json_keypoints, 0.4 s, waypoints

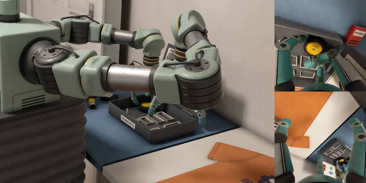R 360 -351 981, 0 0 -100, 0 100 0, 142, tips 0 -82 147, 71 41 147, -71 41 147. L 601 26 819, 1 1 -100, 79 61 1, 63, tips 0 -28 102, 39 -23 147, -39 -23 147. Base. Camera -532 -1134 1494, 63 68 -37, 75 -66 6
{"right": {"points": [360.0, -351.4, 1100.7, 359.7, -432.4, 980.7, 359.7, -270.3, 980.7], "thumb": [0.0, -81.8, 146.7], "index": [70.7, 40.8, 146.7], "middle": [-70.8, 40.7, 146.7]}, "left": {"points": [600.0, 25.3, 939.1, 634.2, 52.0, 819.7, 568.4, 0.9, 818.5], "thumb": [0.0, -28.3, 102.4], "index": [39.0, -22.8, 146.9], "middle": [-39.4, -22.7, 146.6]}, "base": [0.0, 0.0, 0.000]}

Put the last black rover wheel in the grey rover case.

{"right": {"points": [359.6, -351.4, 1100.8, 359.4, -432.6, 980.9, 359.4, -270.5, 980.7], "index": [70.7, 40.7, 146.8]}, "left": {"points": [613.1, 87.3, 990.5, 647.5, 112.0, 870.7, 580.3, 62.7, 870.2], "thumb": [0.0, -28.6, 101.6], "index": [39.5, -22.7, 146.1], "middle": [-39.6, -23.2, 146.6]}}
